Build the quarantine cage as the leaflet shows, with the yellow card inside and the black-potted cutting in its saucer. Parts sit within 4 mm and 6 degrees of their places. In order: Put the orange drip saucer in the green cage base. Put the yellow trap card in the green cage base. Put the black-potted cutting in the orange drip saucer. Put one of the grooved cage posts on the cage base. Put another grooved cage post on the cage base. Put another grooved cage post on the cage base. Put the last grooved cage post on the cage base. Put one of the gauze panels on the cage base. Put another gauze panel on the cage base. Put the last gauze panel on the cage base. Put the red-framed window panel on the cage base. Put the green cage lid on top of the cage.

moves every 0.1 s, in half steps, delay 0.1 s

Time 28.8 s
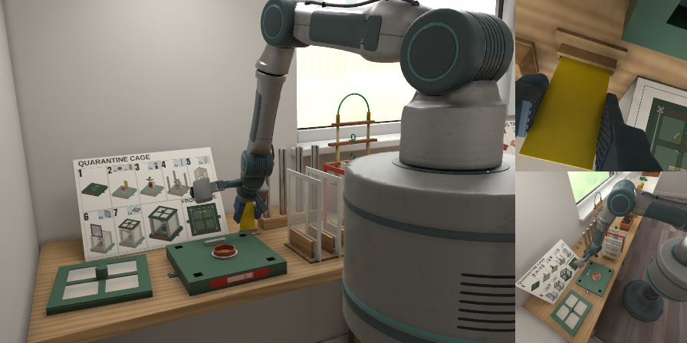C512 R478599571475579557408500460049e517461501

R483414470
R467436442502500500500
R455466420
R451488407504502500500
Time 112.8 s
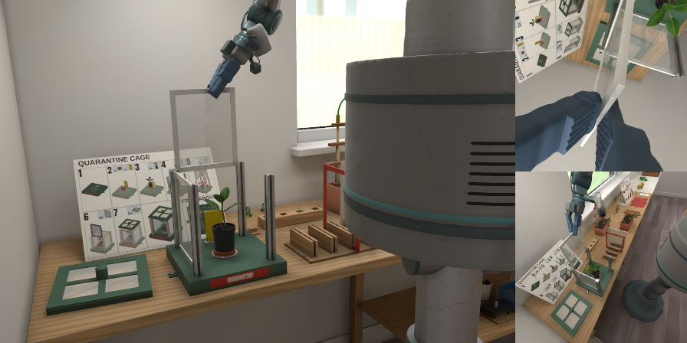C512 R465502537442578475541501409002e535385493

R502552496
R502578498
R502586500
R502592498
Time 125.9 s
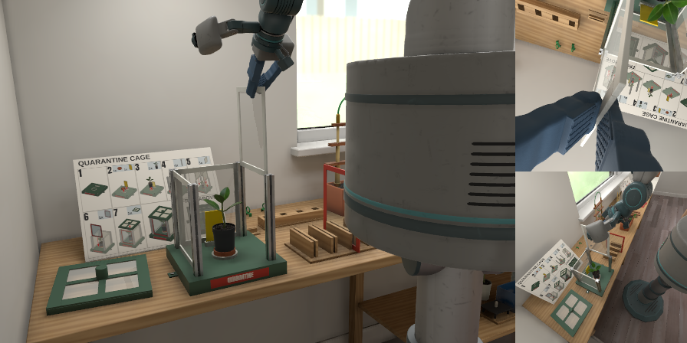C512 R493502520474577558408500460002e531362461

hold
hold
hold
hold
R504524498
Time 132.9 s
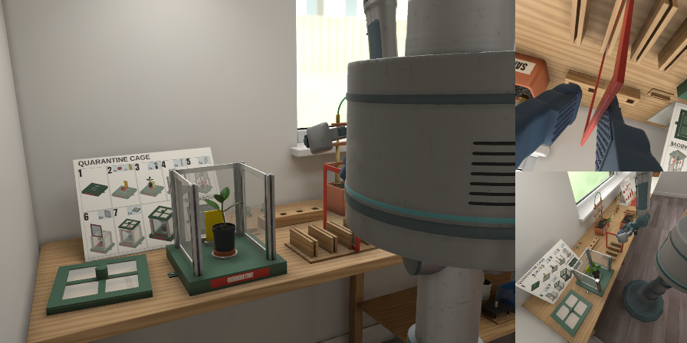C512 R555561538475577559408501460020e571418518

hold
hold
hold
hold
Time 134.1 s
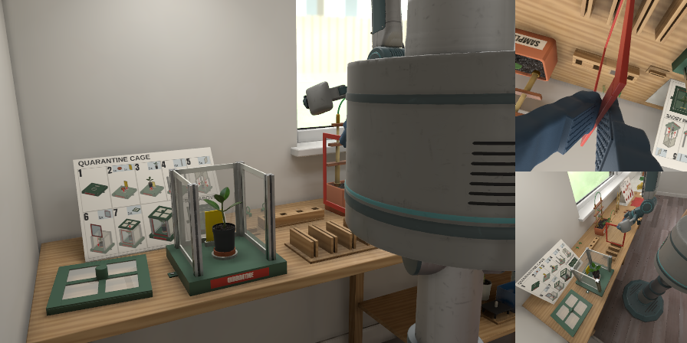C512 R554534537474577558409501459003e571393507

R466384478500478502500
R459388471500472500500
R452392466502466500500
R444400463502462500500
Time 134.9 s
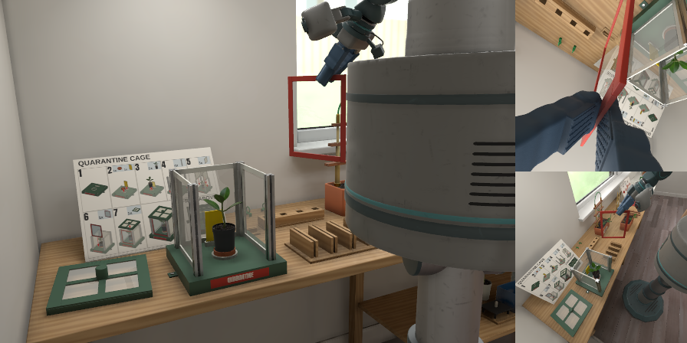C512 R535495524452577541435500424003e569356469

R430486461500458502500
R432494460500456502500
R432498460500456502500
R432498460500458502500
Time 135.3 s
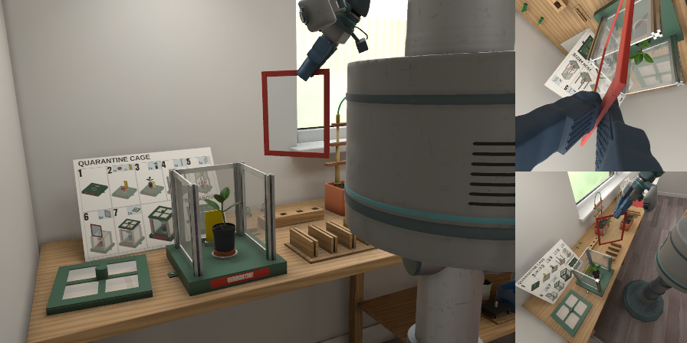C512 R522492517442577526460501408003e566354465

R432498460500458502500
R435498458500458502500
R435498458500458500500
R434498460500458500500
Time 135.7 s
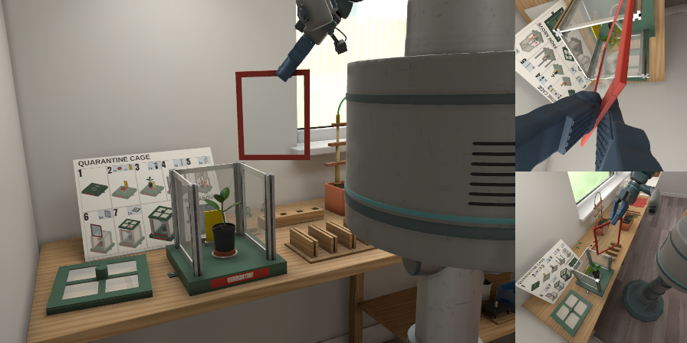C512 R508493509437577508488500401003e560355467

R434496460500458502500
R437498458500458502500
R437496458500460502500
R439496458500460502500
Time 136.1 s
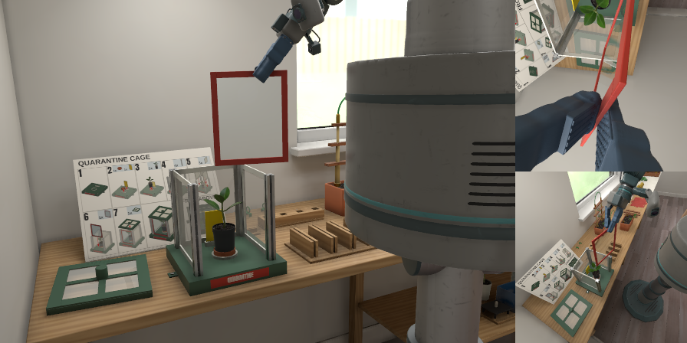C512 R495493501438578489518500402003e553358468

R442500461500462502500
R461516473500474500500
R482530486502488500500
R498524496502496502500
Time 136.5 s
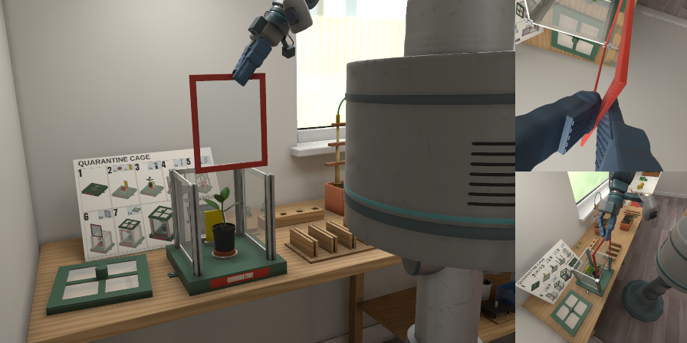C512 R484495494442578475539500408003e545361470

R504508497
hold
hold
hold
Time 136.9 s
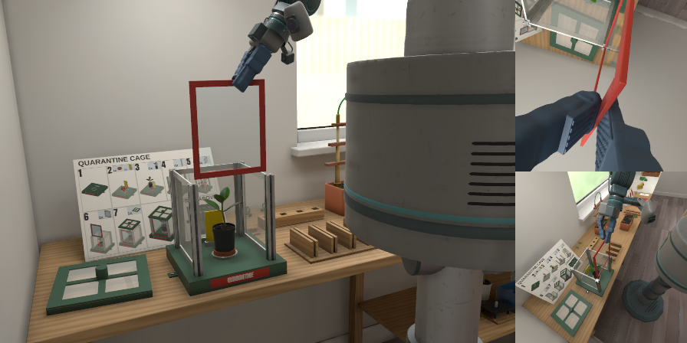C512 R484497494442577475540501408003e543363472

R502500498
R505504495
R505506495
R503508494
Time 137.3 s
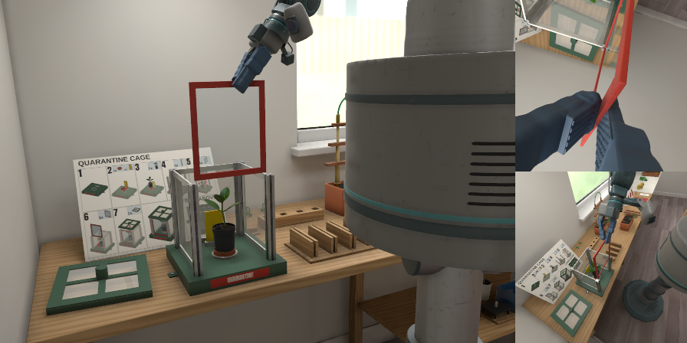C512 R484498494442577475540501408003e543363473

R502508496
R502508496
R502508498
R502508498
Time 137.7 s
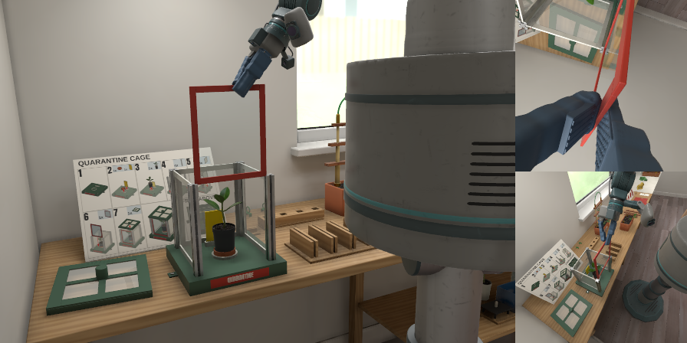C512 R484501493442577475540501409003e542364474

R502506498
hold
hold
hold
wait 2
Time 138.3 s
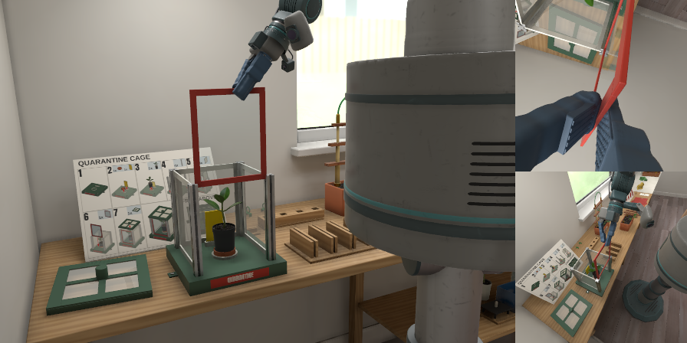C512 R484502494442577475540501408003e542366475

R504496497
hold
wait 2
R502524496
R502554498
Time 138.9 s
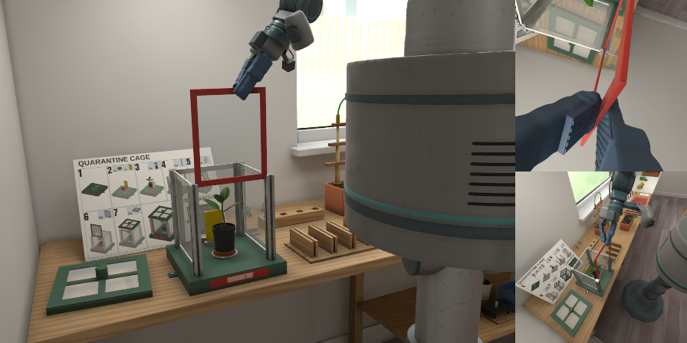C512 R485502493442577475540501408003e542365475

R500580500
R500588500498500500500
R502592498
R504590498
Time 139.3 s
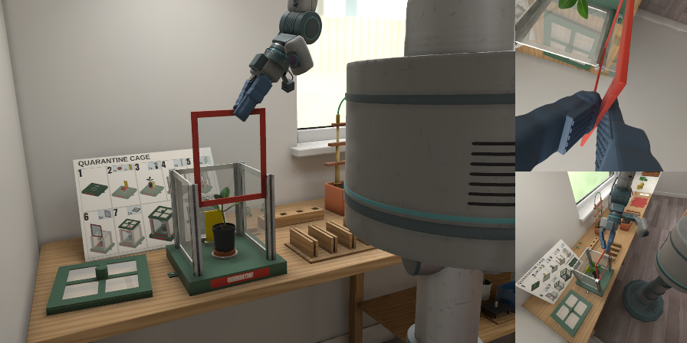C512 R484516494441577474541500409003e536376485

R504590497
R502590498
R500590498
R500586498
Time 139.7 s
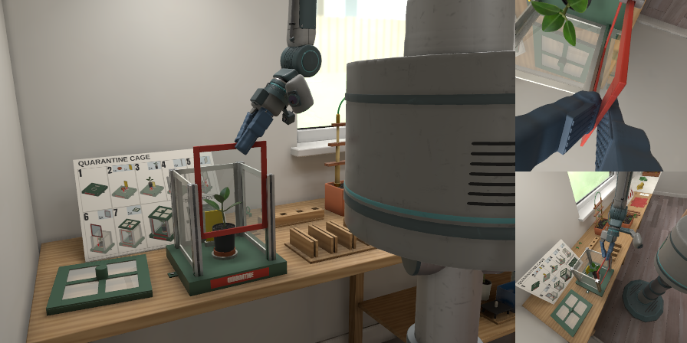C512 R484536494441577474541500409003e530393496

R502572498
R502556498
R502536498
R502520498
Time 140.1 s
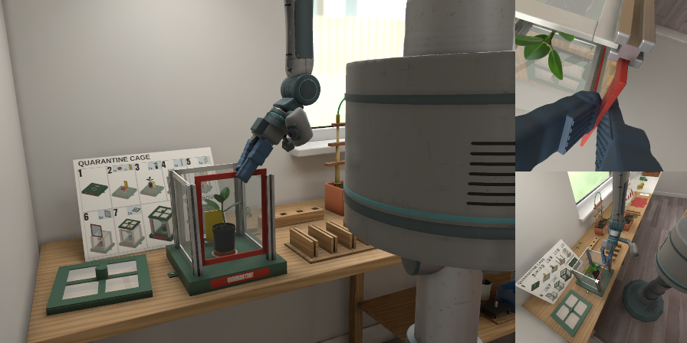C512 R484551494442577474540500409003e527407502

R502506498
hold
hold
R502496498500500500514
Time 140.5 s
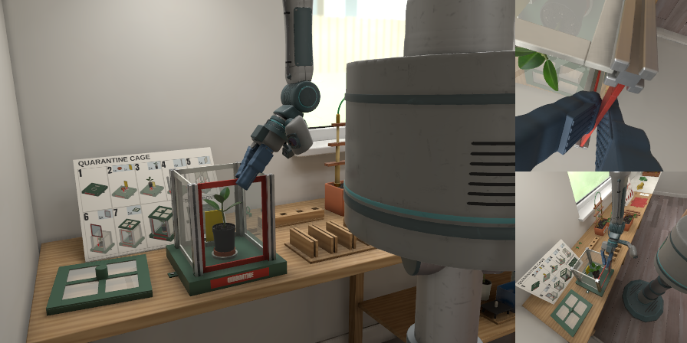C512 R484554494442577474540500409003e526410503

hold
hold
hold
hold
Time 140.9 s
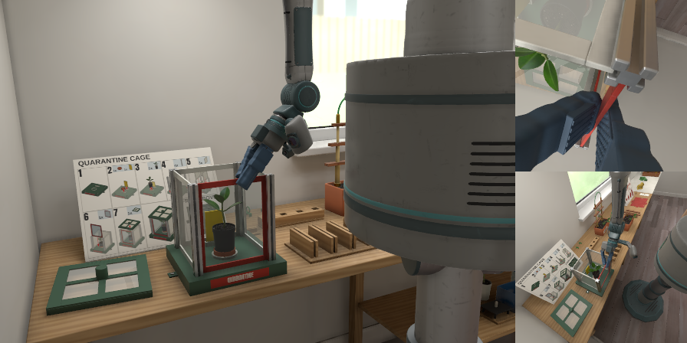C512 R484554494442577474540500409003e526410503

hold
hold
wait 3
R503496494
R505492491
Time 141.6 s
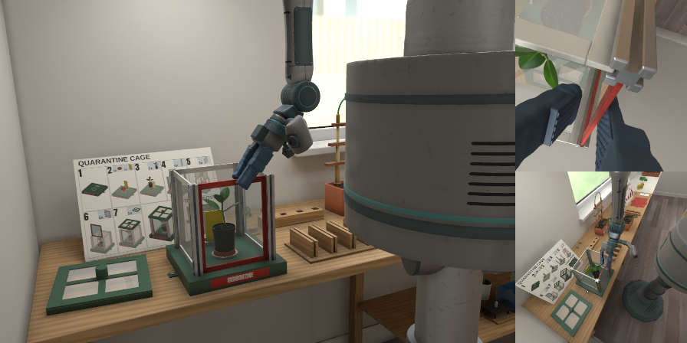C512 R484554494442577474540500409020e526410503

R503474490
R503452494
R500420498
R494404497500500500521
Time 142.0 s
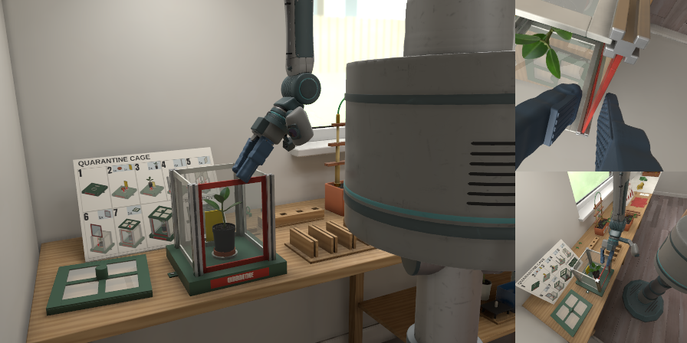C512 R484548493442577475540500408020e527405501

R461428493500504500500
R423470487502510500500
R393508483502512502500
R385526482504514502500
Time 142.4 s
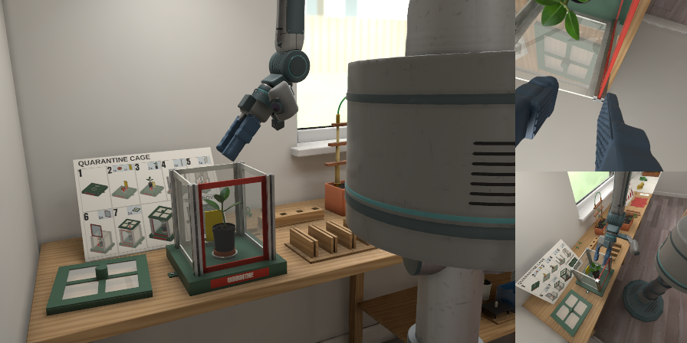C512 R474537492441578478536501407041e524393493

R385534482503516504500
R387532482505516505500
R389532485505516507500
R387532484505518507500
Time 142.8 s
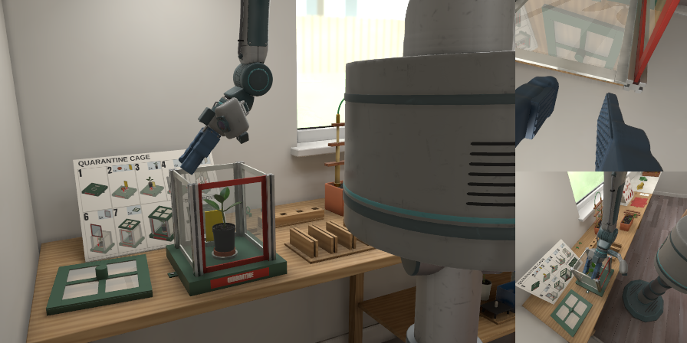C512 R450543488438577486526504404041e508400484

R387534484505520509500
R385532484505520509500
R385534484505522511500
R387534484505522513500
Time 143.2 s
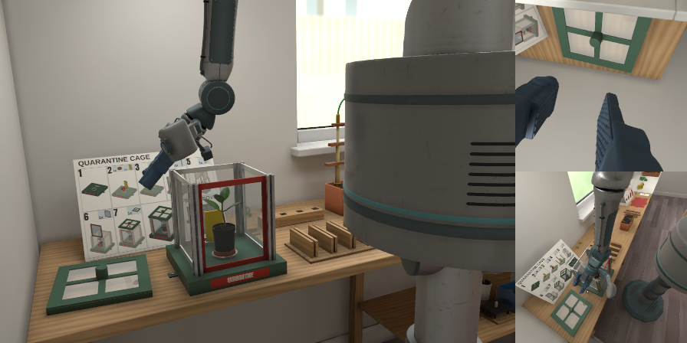C512 R427550485433574496513507401041e494410474

R397548486501526512500
R411564489499530510500
R442590493495534505500
R472606497496536503500
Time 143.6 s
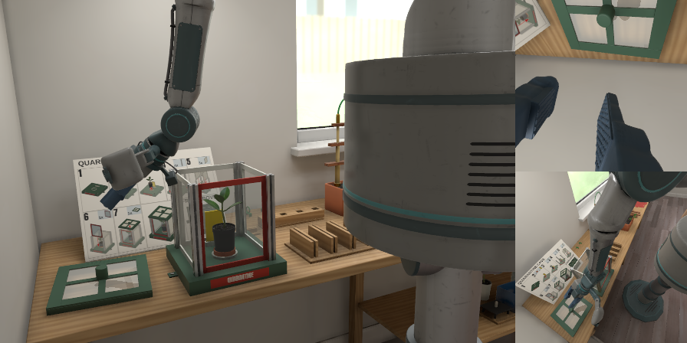C512 R406562483429569509494506400041e483425464

R496616500494536501500
R504614500494534501500
R508594501496528502500
R508570501498520502500
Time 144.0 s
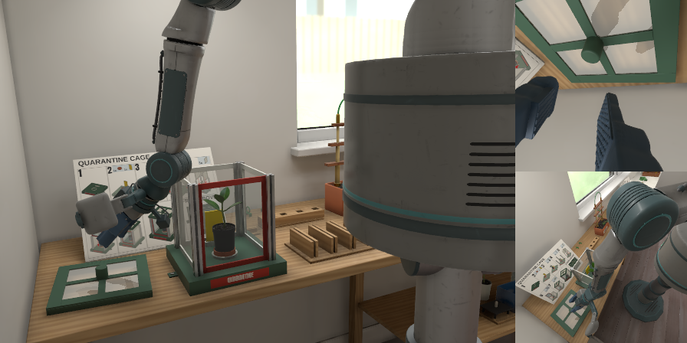C512 R404584483432570522470501405041e478447457

R506536501498512502500
hold
hold
R502498498
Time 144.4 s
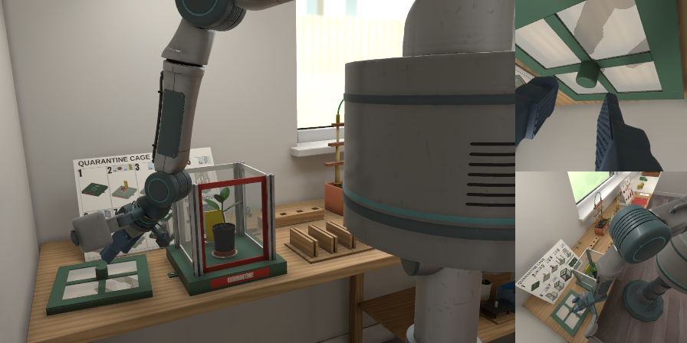C512 R404591483433570526463499407041e478457455

hold
R492510503
R475528511
R460544517
R453550519
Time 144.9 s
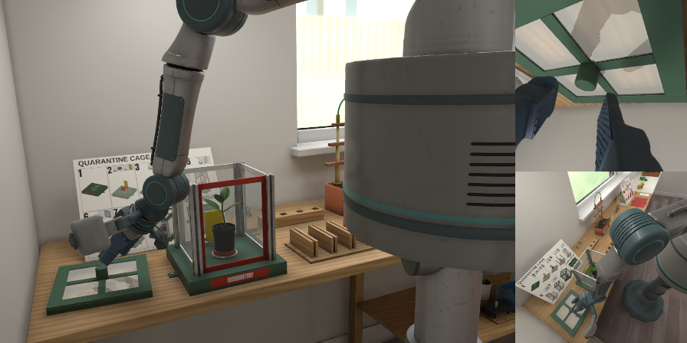C512 R402594484433570526463499407041e479461455

R461542520
R478526517
R492510513502500500500
R501502506
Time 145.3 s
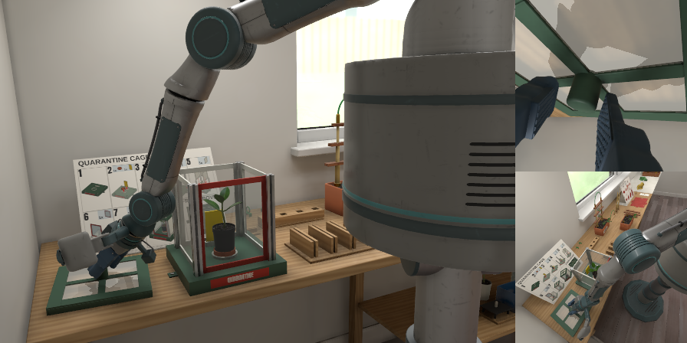C512 R394603488433570526463500407041e482476454

hold
hold
hold
R502496498500500500460
hold
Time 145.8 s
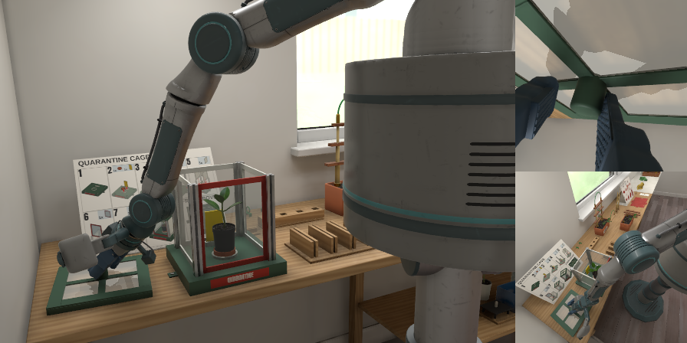C512 R394604489433570526463500407041e483477454

hold
hold
hold
hold
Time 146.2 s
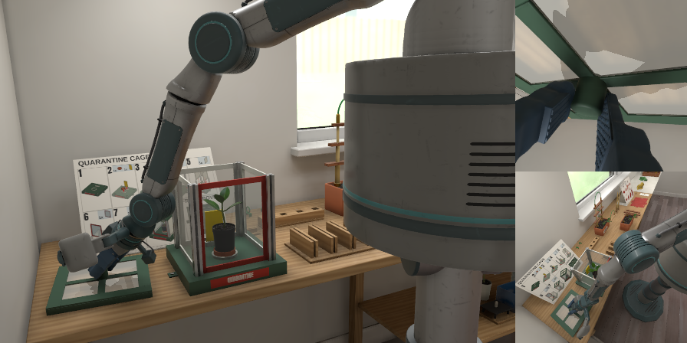C512 R394604489433570526463500407026e483477455

hold
hold
R500464500
R500428500
R498392500
